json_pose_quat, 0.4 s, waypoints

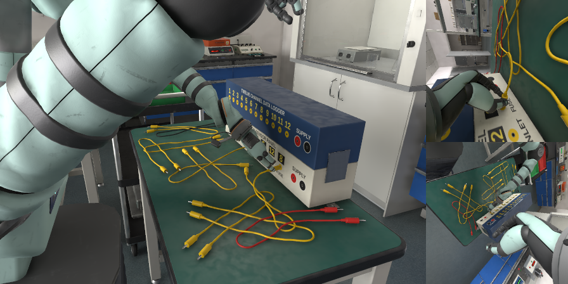R 499 -99 452, 46 -39 -80, 0 90 -44, 8, tips 13 24 105, 13 54 105, 6 37 63. L 608 142 57, 66 0 -76, -6 100 -5, 1, tips 15 -29 104, 16 -47 105, 6 -38 52. Base. Camera 255 -554 458, 24 89 -39, 97 -26 -1
{"right": {"position": [0.499, -0.099, 0.452], "rotation": [0.228, -0.054, 0.947, -0.218], "gripper": 0.008, "thumb": [0.013, 0.024, 0.105], "index": [0.013, 0.054, 0.105], "middle": [0.006, 0.037, 0.063]}, "left": {"position": [0.608, 0.142, 0.057], "rotation": [0.350, -0.037, 0.936, -0.012], "gripper": 0.001, "thumb": [0.015, -0.029, 0.104], "index": [0.016, -0.047, 0.105], "middle": [0.006, -0.038, 0.052]}, "base": [0.000, 0.000, 0.000]}

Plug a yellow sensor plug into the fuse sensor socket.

{"right": {"position": [0.500, -0.099, 0.452], "thumb": [0.013, 0.025, 0.105], "index": [0.013, 0.054, 0.106], "middle": [0.005, 0.037, 0.062]}, "left": {"position": [0.609, 0.142, 0.056], "gripper": 0.004, "thumb": [0.013, -0.026, 0.104], "index": [0.026, -0.050, 0.105], "middle": [0.006, -0.038, 0.053]}}
